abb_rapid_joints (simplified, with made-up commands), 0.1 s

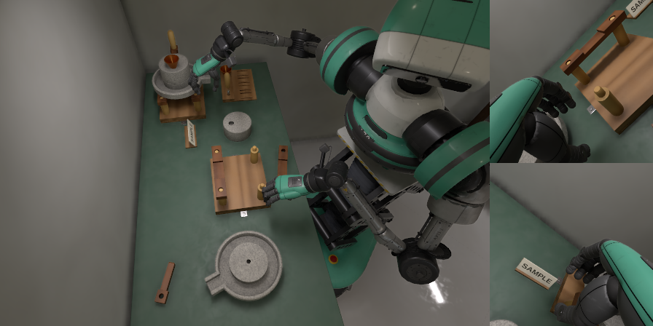R joints -13 62 39 119 58 -83 24, 423 -473 243, 0 0 -100, 96 -27 0, 44, tips 15 18 124, 21 76 126, 4 76 125, -12 76 122, -27 79 110. L joints 22 25 -49 137 8 -83 30, 365 -22 143, 15 -9 -99, -84 52 -17, 54, tips 15 -12 125, 21 -81 125, 4 -81 125, -12 -82 122, -28 -84 109. Torso joints 259. Base. Camera 653 325 976, -24 -50 -83, -90 44 0
T_ROB_R: MoveAbsJ [-13.4,62.1,39.5,119.3,57.6,-83.3,24.2], v10, fine, tool0;
T_ROB_R: g_MoveTo 43.6;
T_ROB_R: Set_thumb [15.0,17.6,124.2];
T_ROB_R: Set_index [20.5,76.2,125.6];
T_ROB_R: Set_middle [3.7,76.1,125.0];
T_ROB_R: Set_ring [-12.2,76.2,122.1];
T_ROB_R: Set_little [-27.4,78.7,109.6];
T_ROB_L: MoveAbsJ [21.6,24.8,-49.0,136.6,8.1,-83.0,29.7], v10, fine, tool0;
T_ROB_L: g_MoveTo 54.2;
T_ROB_L: Set_thumb [15.1,-12.1,124.5];
T_ROB_L: Set_index [20.9,-81.2,125.2];
T_ROB_L: Set_middle [4.4,-81.5,125.0];
T_ROB_L: Set_ring [-12.3,-81.9,121.8];
T_ROB_L: Set_little [-27.7,-83.8,109.4];
Set_torso [259.1];
Set_base [0.0,0.0,0.0];

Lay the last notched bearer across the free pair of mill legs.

T_ROB_R: MoveAbsJ [-13.9,60.5,46.2,113.5,60.3,-85.1,14.9], v300, fine, tool0;
T_ROB_R: g_MoveTo 44.1;
T_ROB_R: Set_thumb [15.1,16.9,124.2];
T_ROB_R: Set_index [20.5,76.3,125.5];
T_ROB_R: Set_ring [-12.2,76.3,122.1];
T_ROB_R: Set_little [-27.5,78.8,109.5];
T_ROB_L: MoveAbsJ [22.9,16.4,-57.6,133.9,0.8,-90.2,32.7], v400, fine, tool0;
T_ROB_L: g_MoveTo 54.8;
T_ROB_L: Set_thumb [15.3,-12.1,124.6];
T_ROB_L: Set_index [20.9,-82.0,125.3];
T_ROB_L: Set_ring [-12.4,-81.7,121.7];
